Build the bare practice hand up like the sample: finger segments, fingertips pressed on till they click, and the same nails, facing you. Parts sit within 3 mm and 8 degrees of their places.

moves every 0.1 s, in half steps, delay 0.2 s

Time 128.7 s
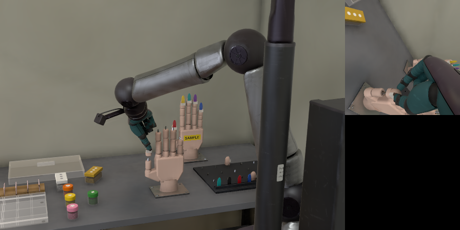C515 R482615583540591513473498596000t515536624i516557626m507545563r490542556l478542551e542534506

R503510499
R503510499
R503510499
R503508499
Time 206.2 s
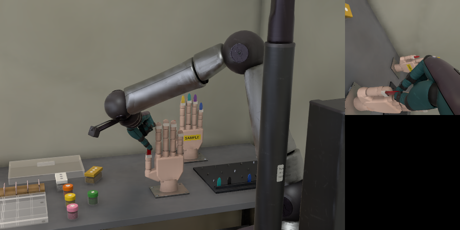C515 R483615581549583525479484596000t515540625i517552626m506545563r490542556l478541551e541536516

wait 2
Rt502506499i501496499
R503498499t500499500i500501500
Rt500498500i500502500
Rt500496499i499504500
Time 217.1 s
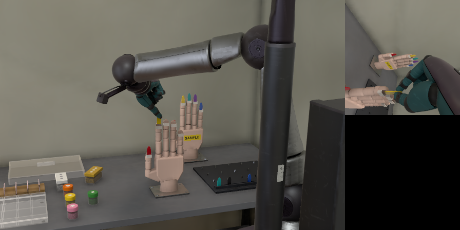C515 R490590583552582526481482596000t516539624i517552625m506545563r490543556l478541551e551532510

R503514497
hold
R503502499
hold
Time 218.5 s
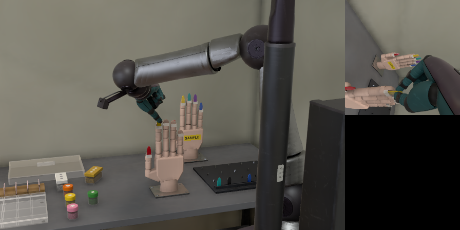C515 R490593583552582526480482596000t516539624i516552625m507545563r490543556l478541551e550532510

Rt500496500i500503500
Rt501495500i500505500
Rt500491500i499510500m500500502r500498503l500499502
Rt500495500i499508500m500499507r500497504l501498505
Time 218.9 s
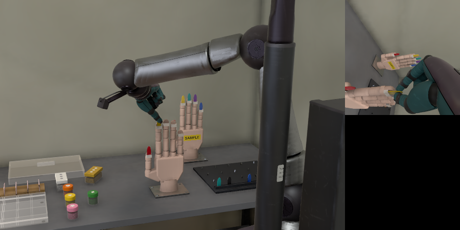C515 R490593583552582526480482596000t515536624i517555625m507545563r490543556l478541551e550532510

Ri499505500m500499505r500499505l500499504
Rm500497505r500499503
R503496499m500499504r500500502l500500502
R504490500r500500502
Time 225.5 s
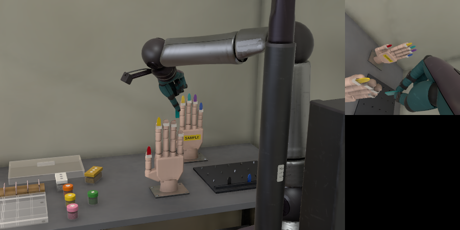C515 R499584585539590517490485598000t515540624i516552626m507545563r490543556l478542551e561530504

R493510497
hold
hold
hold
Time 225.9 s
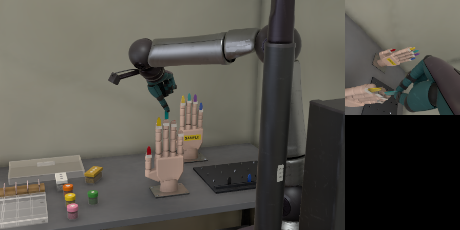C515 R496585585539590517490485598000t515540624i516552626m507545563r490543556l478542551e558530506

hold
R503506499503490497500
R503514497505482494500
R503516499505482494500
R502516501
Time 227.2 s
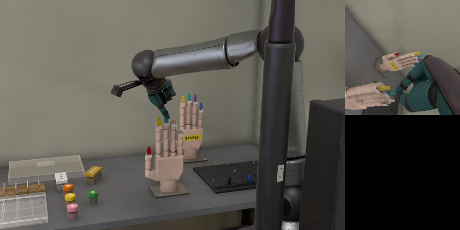C515 R496591585540588524481483597000t515540624i516552626m507545563r490543556l478542551e559530505

hold
R503500499505508502500
R503498499510514502500
R503500499510514502500
hold
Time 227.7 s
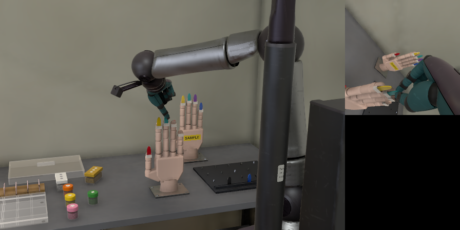C515 R496591585540588524482481597000t515540624i516552626m507545563r490543556l478542551e559530505

R504504500
hold
R503504499
R503504499
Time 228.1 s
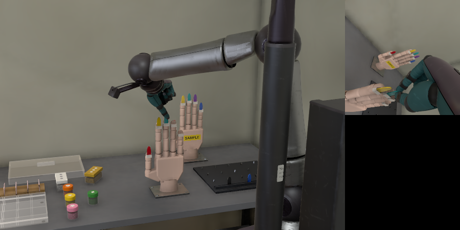C515 R496591585541588526487478597000t515540624i516552626m507545563r490543556l478542551e558530506

hold
hold
R503498499
hold
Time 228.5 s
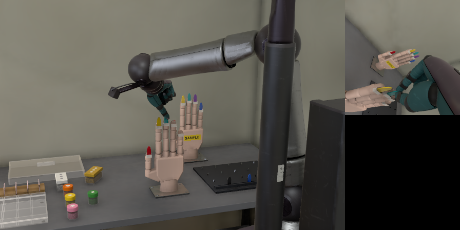C515 R496591585541588526487478597000t514540624i516552626m507545563r490543556l478542551e558530506

hold
hold
Rt502507498i502491497
R502502501t501503499i501496499
R504504500t500499500i500501500
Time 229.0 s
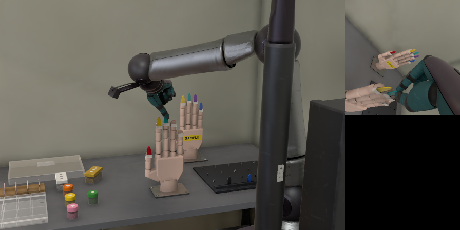C515 R496591585541588525487478597000t515540624i516552626m507545563r490543556l478542551e558530506

Rt500497500i499502500
R504504500t500495500i499504500
Rt501491500i499510499m500500502r500499502l500499501
Rt500493500i499509499m500499507r500498506l501497503
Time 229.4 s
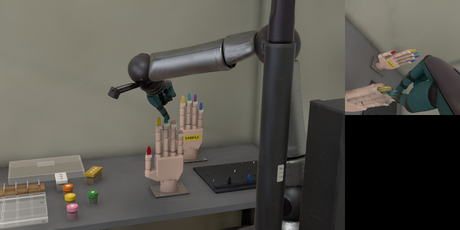C515 R496592585541588525487478597000t514537624i516555626m507545563r490543556l478542551e558530506

Rt500496500i499506500m500499505r500498504l501498506
Rm500497505r500497504l501499504
R503496499m500499504r500498504l500500502
R503494499m500499504l500500502
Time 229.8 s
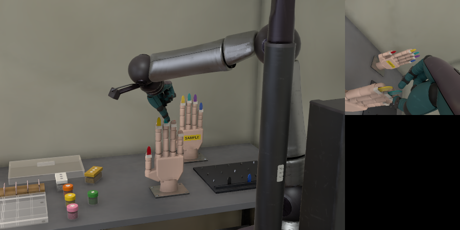C515 R496592585541588525487478597007t515531624i515563626m507543568r490541560l478540556e558530506

R511488500
R524482504m499500502r500500502
R554486511m499501502l500500502
R588500520496498500500
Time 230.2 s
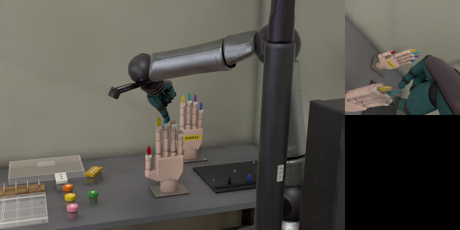C515 R496591585541588525487478597007t515531624i515563626m507542572r490539564l478540557e559530505

R614520525494498499500r500501501
R627538529492498499500r500501501l501500501
R632550529492498499500
R631558530492498499500
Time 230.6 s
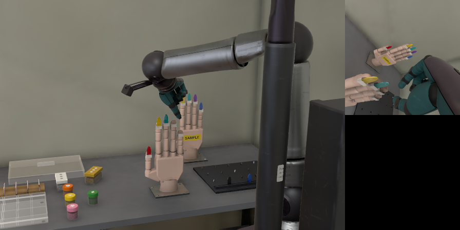C515 R509591588541588524486480597007t515531624i515563626m506543574r490540565l478540559e567529499

R631562530492498499500
R627566529491498500500
R626570528489498500500
R626572528490498498500
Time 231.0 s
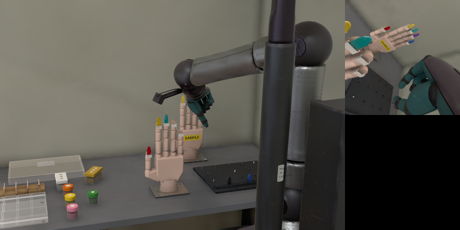C515 R530601593541589520485485598007t515531624i515563626m506543574r490540566l479540559e573529494

R626574528490498498500
R624574527490498498500
R624576527492498499500
R622576526492498499500
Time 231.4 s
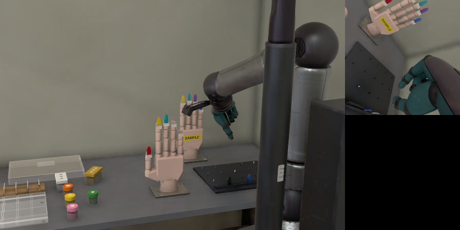C515 R549612597542589516484490598007t515531624i515563626m506543574r490540566l479540559e573529492

R622576526492498499500
R622576526492498499500
R616572526492498499500
R606568523
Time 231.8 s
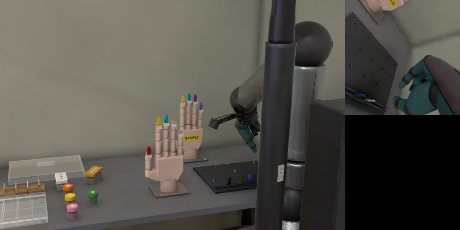C515 R569624602542590512483495598007t515531624i515563626m506543574r490540566l479540559e569529498

R584560518
R560550512498500499500
R535534505
R519518502
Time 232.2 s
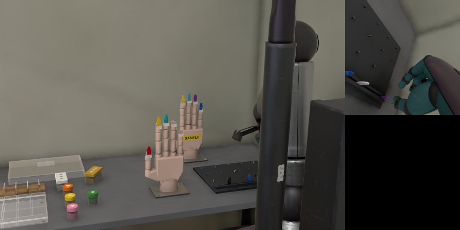C515 R586636606543590509482499598007t515531624i515563626m506543574r490540566l479540559e565530509

hold
hold
hold
hold
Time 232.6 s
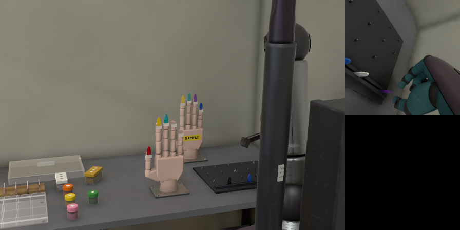C515 R588639606543590508482499598007t515531624i515563626m506543574r490540566l479540559e564530512

hold
hold
R498498499
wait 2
R500500500
hold
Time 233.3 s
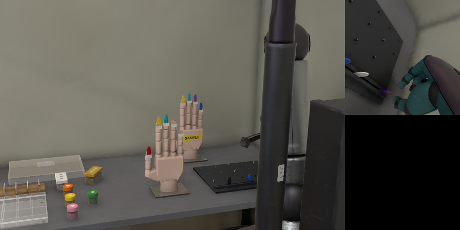C515 R587638606543590509482499598007t515531624i515563626m506543574r490540566l479540559e564530511

hold
hold
R501512498
R501524498499498502500e470508524
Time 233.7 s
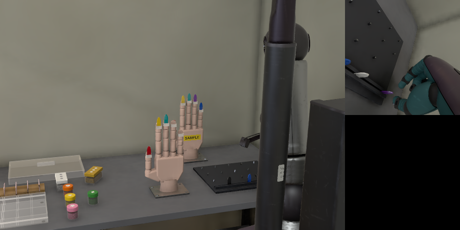C515 R587639606543590509482499598007t515531624i515563626m506543574r490540566l479540559e564530512

R501536498497498501500e435516537
R501530498e407522537
hold
hold
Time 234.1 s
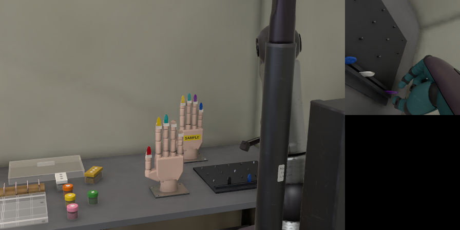C515 R588643606542590508482500598007t515531624i515563626m506543574r490540566l479540559e556532516

hold
hold
hold
hold
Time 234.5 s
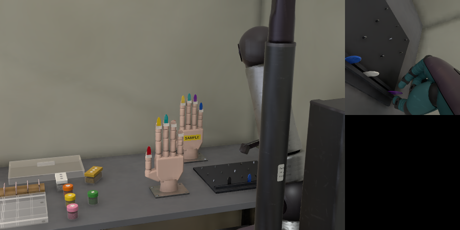C515 R587644606543590508482500598007t515531624i515563626m506543574r490540566l479540559e551533518

Rt500504500i501494500
hold
Rt500504500i501493499
Rt500504500i500493499
Rt500504500i500494500
Rt500504500
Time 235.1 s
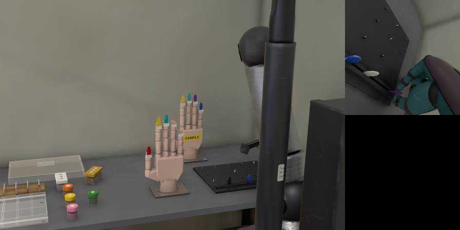C515 R587644606543590508481500598000t515535624i516556625m506543574r490540566l479540559e551533518

Rt500504500i500497500
Rt500501499
Rt501505498i501493497m500500499r500500499l500500499
Rt501508497i501490497m501500497r500500497l500500497
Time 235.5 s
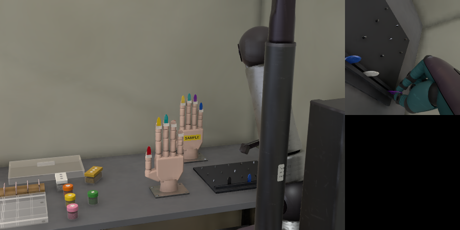C515 R587644606543590508481500598000t515538625i516553626m506543574r490540566l479540559e551533518

R501498498502500501500t501509497i501492497
R501488498504500500500t501512497i501492498m500500497r500500497
R497478497505498498500m500500497r500500497l501501498e509494475
R483468494505498498500m500500497l501501498e555482457
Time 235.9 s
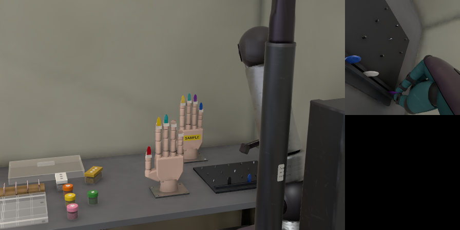C515 R587644606543590508482500598000t515538624i517550625m507543571r490540563l479540557e550533517

R463460490504500500500t502510497i502491497m500500497r500500497l501501498e581476442
R433450483m500500497r500500497l500500498
R408442476501500503500
R389436470m500500497r500501497l500500498
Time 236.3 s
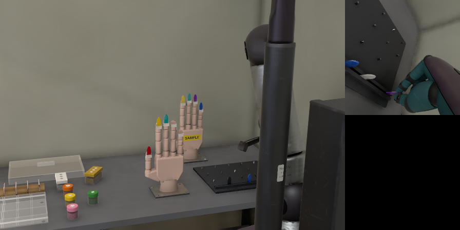C515 R584639605543590511481497598000t515538625i517550625m506543568r490540560l479541555e559530510

R382432469501500503500
R381430468501500503500
R381428468503500503500m500501498r499501499l500501499
R382424469505500504500
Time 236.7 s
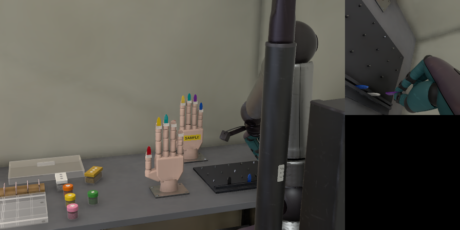C515 R567629601542590512481496598000t515538625i518550625m506543564r490541557l479541552e568529499

R382424469505500504500
R384422470505500502500r500502499l500500499
R386422471505500502500
R386420471505500502500
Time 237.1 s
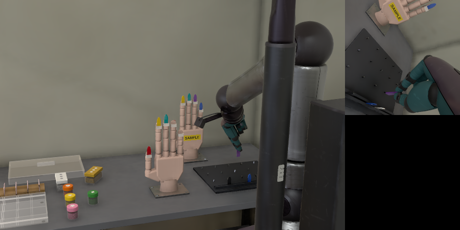C515 R548617597540590514481493598000t515538625i518550625m506544563r490542557l478542552e573529495

R386420471505500502500
R387418473505500502500
R388418471505498502500
R390416472505498504500
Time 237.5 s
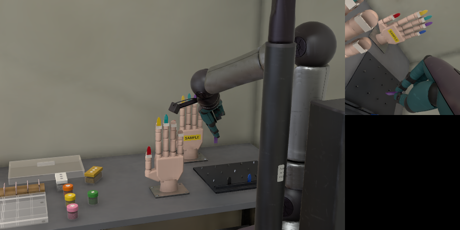C515 R529605593539590517481490598000t515538625i518550625m506544563r490543556l478542551e572529496

R392416471505500504500
R401424475
R413434478504500502500
R441464485
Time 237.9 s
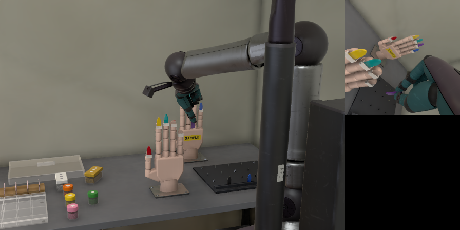C515 R510590588538590520481487597000t515538625i518550625m506544563r490543556l478542551e567529498

R469492491
R489506495t503511496i500492497m500501500
hold
hold
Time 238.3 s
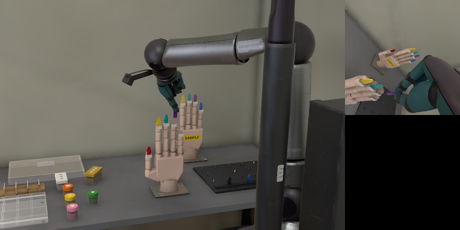C515 R502586586538590521481486597000t515538625i518550625m506544563r490543556l478542551e563529500

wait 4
R504500500
hold
hold
R504498500
